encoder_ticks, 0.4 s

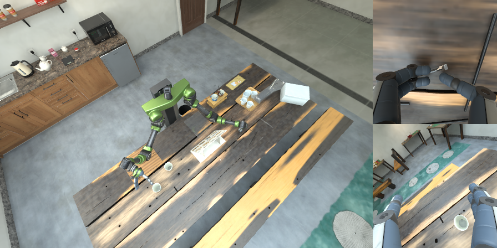R joints 58 71 87 78 -95 107, 577 -657 531, 84 -20 -51, -42 -83 -37, 126, tips 0 -75 146, 12 74 147, -12 74 147. L joints 27 48 58 -34 -85 -122, 660 582 8, 0 0 -100, 3 100 0, 15, tips 0 16 129, 12 -15 131, -12 -15 131. Torso joints 438. Base. Camera 947 -409 1850, -39 24 -89, 62 78 -6
2712,2861,3039,2941,968,3265,126,0,-75,146,12,74,147,-12,74,147,2354,2594,2703,1658,1085,663,15,0,16,129,12,-15,131,-12,-15,131,438,0,0,2048

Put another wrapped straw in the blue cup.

2711,2861,3039,2940,968,3265,126,0,-75,146,12,74,147,-12,74,147,2354,2593,2685,1656,1099,671,15,0,16,129,12,-15,130,-12,-15,131,437,0,0,2048
